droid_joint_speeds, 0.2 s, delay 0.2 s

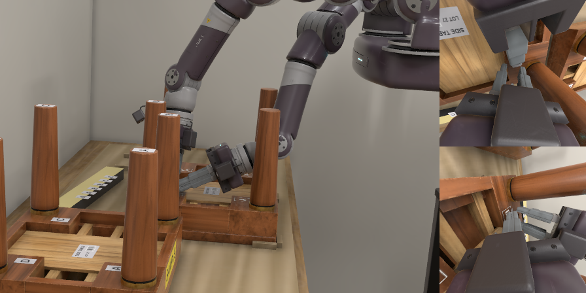R joints -52 89 24 46 54 -50 -105, 519 174 948, 89 14 -43, 44 0 90, 0. L joints -11 83 -1 68 -32 33 -159, 553 162 952, 7 28 -96, 29 91 29, 26. Torso joints 956. Base. Camera 379 1700 1391, 4 -97 -22, -100 -6 6

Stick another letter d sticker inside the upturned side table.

[0.00, 0.02, -0.01, -0.02, 0.01, 0.00, -0.01, 1.00, 0.00, 0.09, -0.01, -0.09, 0.00, 0.00, -0.01, 0.72, 0.000, 0.000, 0.000, 0.00]
